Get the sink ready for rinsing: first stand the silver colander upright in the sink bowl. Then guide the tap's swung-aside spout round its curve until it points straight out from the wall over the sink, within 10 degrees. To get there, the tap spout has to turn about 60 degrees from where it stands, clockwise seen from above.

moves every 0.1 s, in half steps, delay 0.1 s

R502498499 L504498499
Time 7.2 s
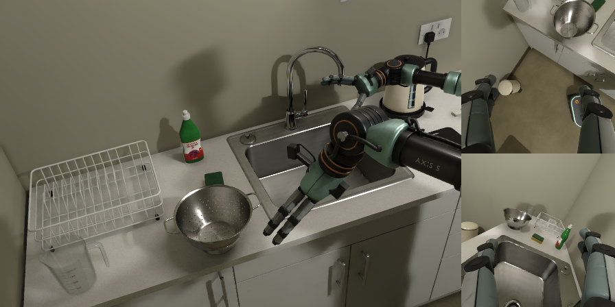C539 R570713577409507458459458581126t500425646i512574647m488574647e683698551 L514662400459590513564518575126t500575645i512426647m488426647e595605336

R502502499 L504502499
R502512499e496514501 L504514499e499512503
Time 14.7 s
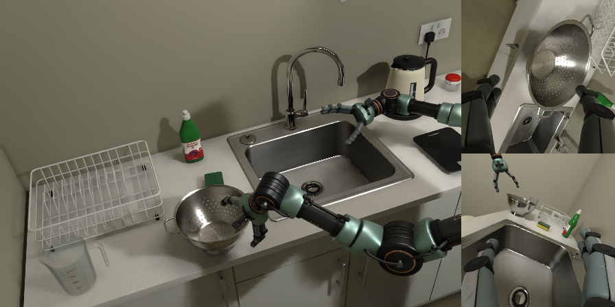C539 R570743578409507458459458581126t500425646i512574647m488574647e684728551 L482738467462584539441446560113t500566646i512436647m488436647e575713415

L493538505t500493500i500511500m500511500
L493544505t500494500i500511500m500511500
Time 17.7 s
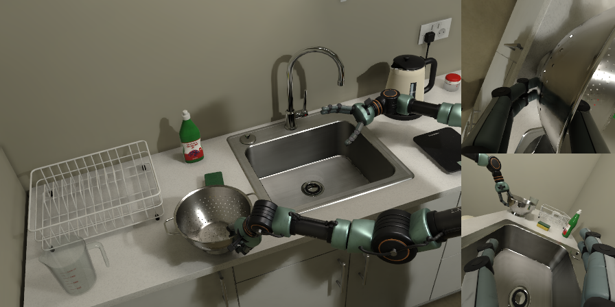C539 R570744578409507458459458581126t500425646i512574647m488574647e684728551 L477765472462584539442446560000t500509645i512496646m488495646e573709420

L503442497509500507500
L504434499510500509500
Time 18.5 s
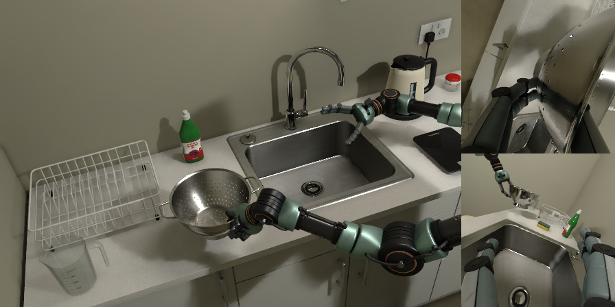C539 R570744578409507458459458581126t500425646i512574647m488574647e684728551 L477748472456577545446437556000t500509645i512495646m488495646e576714415

L502496499503500503500
hold
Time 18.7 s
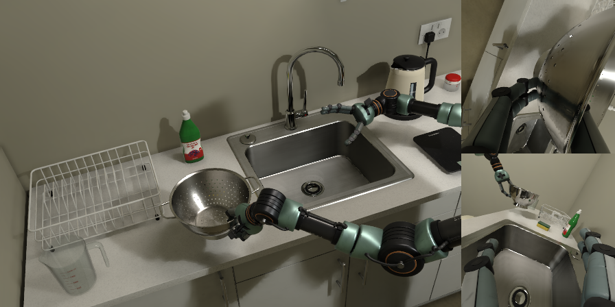C539 R570744578409507458459458581126t500425646i512574647m488574647e684728551 L477748472456578545446437556000t500509645i512495646m488495646e576714415

hold
R500494496504498499500t500504500i500496500m500496500 L510496505501504502500
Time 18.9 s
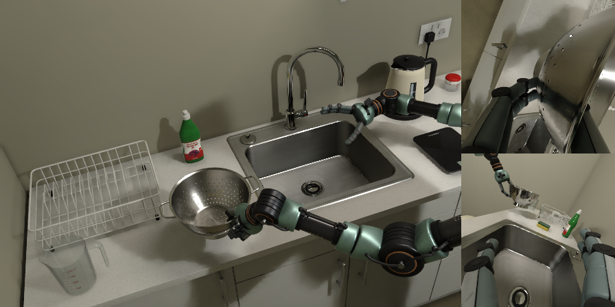C539 R570743578409507458459458581126t500425646i512574647m488574647e684728551 L477748472456577546446436555000t500509645i512495646m488495646e576715415

R497490492510496498500t500512500i500488500m500488500 L516496513501508502500
R491482486516492496500 L524496525501514502500
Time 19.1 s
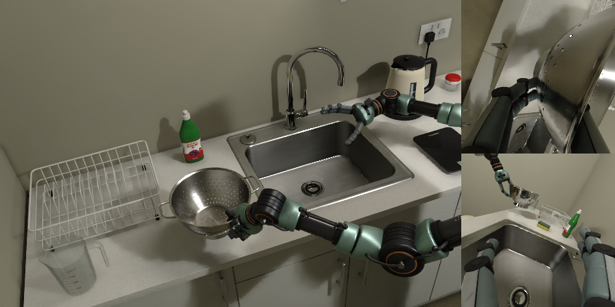C539 R570743577410508458459457580126t500426646i512573647m488573647e684728551 L477748472456577546447436556000t500509645i512495646m488495646e576715415

R487476481521490494500t500510499i500490499m500490499 L530494536498518501500
R483472478527486492500t500507499i500490499m500490499 L541494549498524501500
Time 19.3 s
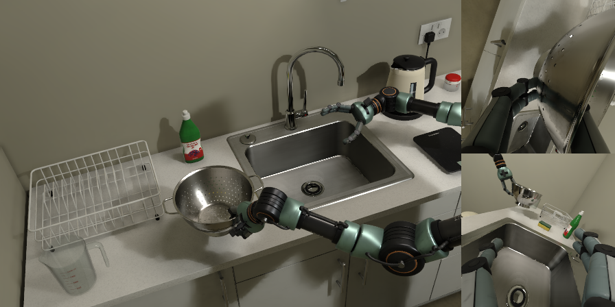C539 R568742576411512455455453576109t500436646i512562647m488562647e682728552 L480748475459577548450437559000t500509645i512495646m488495646e577715417

R483468477533484490500t500506500i500489500m500489500 L552494560498530501500
R480466475534484489500t500506500i500488500m500488500 L558496566498534501500
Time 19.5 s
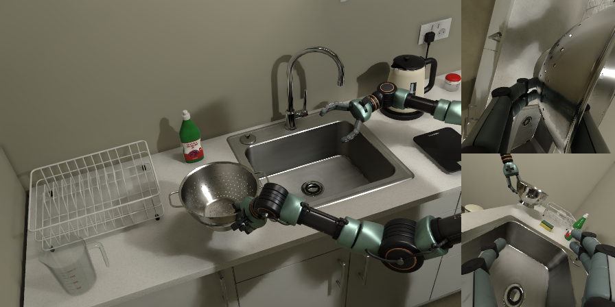C539 R567740574413517453452448571102t500440645i512558647m488558647e681727552 L483748479462578550454438563000t500509645i512495646m488495646e577715419

R482464475534486489500t500506500i500494500m500494500 L562494569498538501500
R482464475534486489500t500507500i500495500m500495500 L565492572498540501500
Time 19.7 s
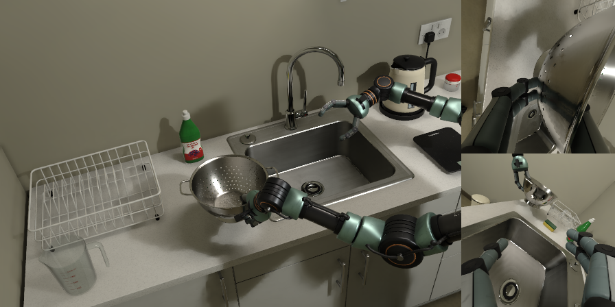C539 R564736571418528451445441559089t500444646i512550647m488550647e676726553 L490748488470579553464439570000t500509645i512495646m488495646e579715424

R485464476534486489500t500508500i500497500m500497500 L566492569498538501500
R485466476536486489500t500499500i500496500m500496500 L566492569501538502500
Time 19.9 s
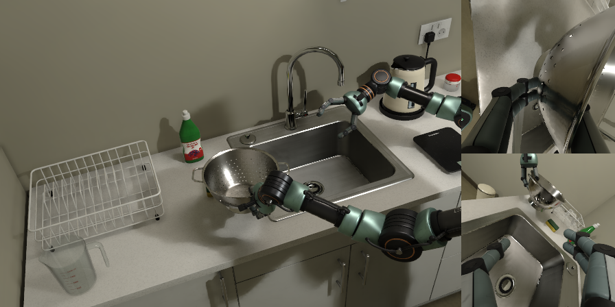C539 R562733569421537451440436548083t500448645i512548646m488548646e673725553 L496747496478580556474440576000t500509645i512495646m488495646e580714428

R487468475536486489500t500507501i500490500m500490500 L567494567501538502500
R487468475536486489500t500503500i500499500m500499500 L567492567503538501500
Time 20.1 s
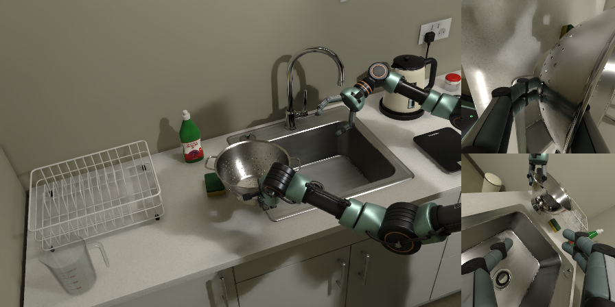C539 R561730567425546453435433537080t500449646i512546646m488546646e668724552 L503747503485580558484440579000t500509645i512495646m488495646e581713432

R488470474534486489500t500506500i500497500m500497500 L567492565502536499500
R488472474534488489500t500501499i500504500m500504500 L559490557502532499500
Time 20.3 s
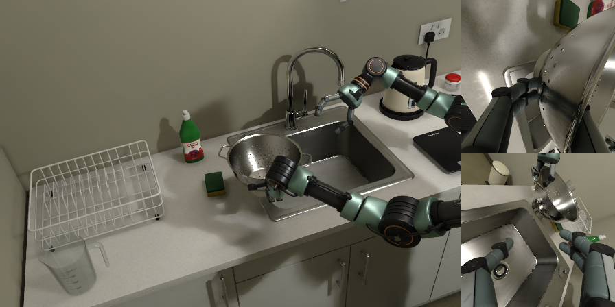C539 R560728565428553455432432528072t500453646i512542647m488542647e666723551 L508747509491580559492441580000t500509645i512496646m488495646e582712434

R490474474536488489500 L557492549502528499500
R490478474536488489500t500499500 L545492536503522501500
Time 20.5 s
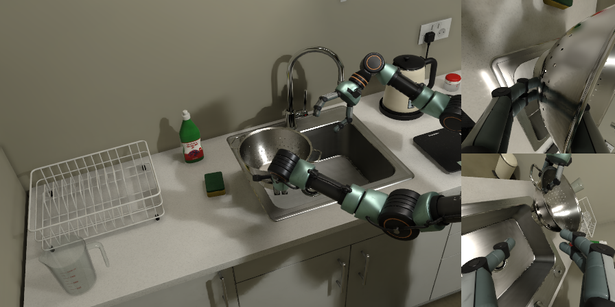C539 R559726563432561459429432517071t500454646i512543647m488543647e661722550 L514747515498581559502441581000t500509645i512495646m488495646e583710438

R490478472536488489500 L536492527503518501500
R490480472536488489500 L523494517503512501500
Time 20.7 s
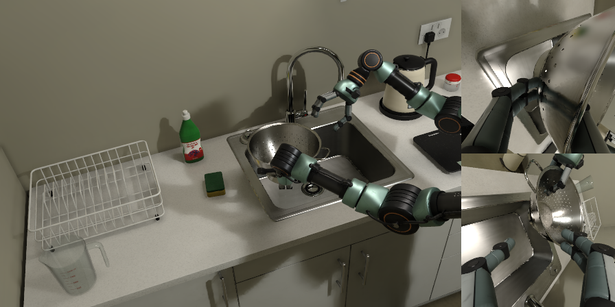C539 R557724561436568464426433505074t500454645i512545647m488545647e656722547 L519746520503581559508441580000t500509645i512495646m488495646e584709441

R490480474534488489500 L516494509504508499500
R493482475530490489500 L510494503
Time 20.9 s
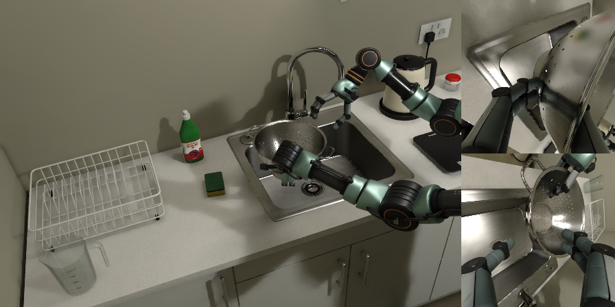C539 R556722559440575471423436494075t500453646i512545647m488545647e651721543 L522746522505581559512441580000t500509645i512496646m488495646e584708442

R496482478524492491500
R498486484519494493500 L503496497
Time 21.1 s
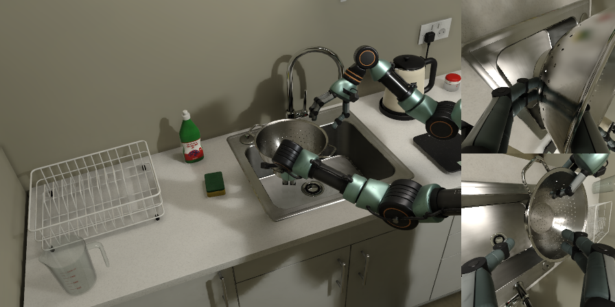C539 R555721556444580477421441484075t500453646i512545647m488545647e646720539 L522746523507580559514440579000t500509645i512496646m488495646e584707443

R500490487513496495500
R501494491508498497500
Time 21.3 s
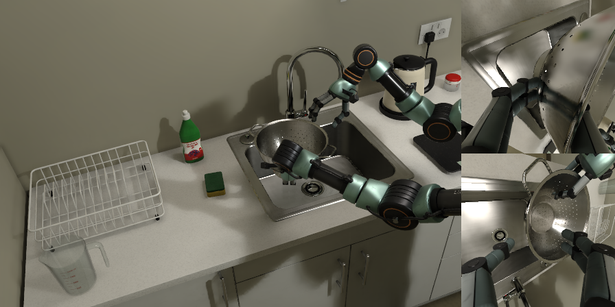C539 R555720555448583482420445477075t500453646i512545647m488545647e642719535 L523746523507580559514440579000t500509645i512495646m488495646e584708443

hold
hold
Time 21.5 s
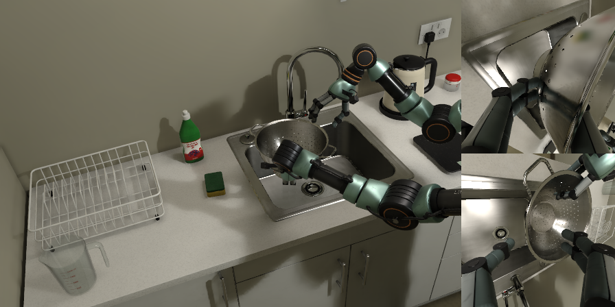C539 R555719554448584484420446475075t500453646i512545647m488545647e641719534 L523746523507580559513440579000t500509645i512495646m488495646e584708443

hold
hold
hold
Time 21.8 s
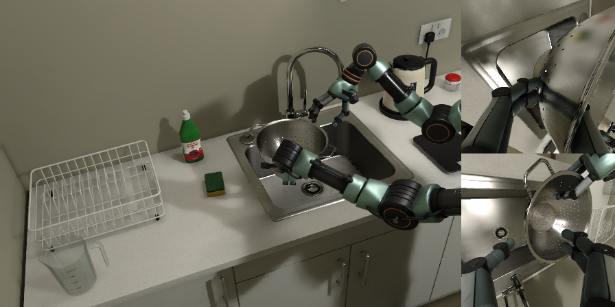C539 R555719554448584484420446475075t500453646i512545647m488545647e641719534 L523746523507580559513440579000t500509645i512495646m488495646e584708443

R505496496 L503494497
hold
hold
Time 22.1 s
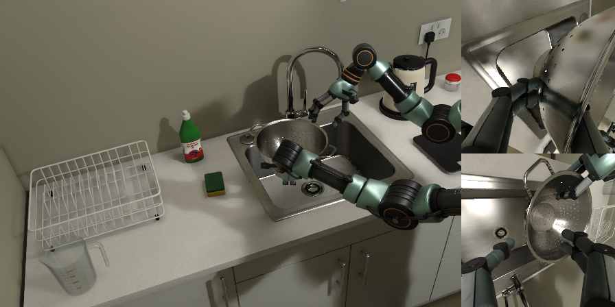C539 R555719554448584484420446475075t500453646i512545647m488545647e641719534 L522746523507580559513440579000t500509645i512495646m488495646e584708443

hold
R501506497501500502500t500508500i500495500m500495500
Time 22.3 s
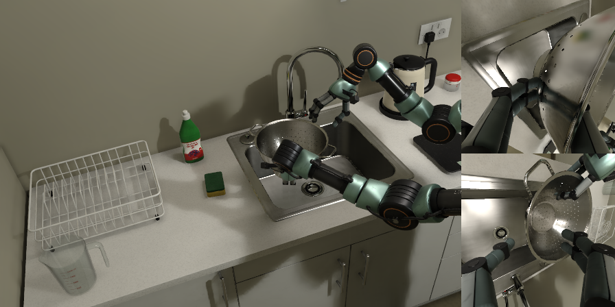C539 R555719554448584484420446475075t500453646i512545647m488545647e641719534 L523746523507580559513440579000t500509645i512495646m488495646e584708443

R497516497t500511500i500491500m500491500
R494530496499500503500t500503500i500497500m500497500
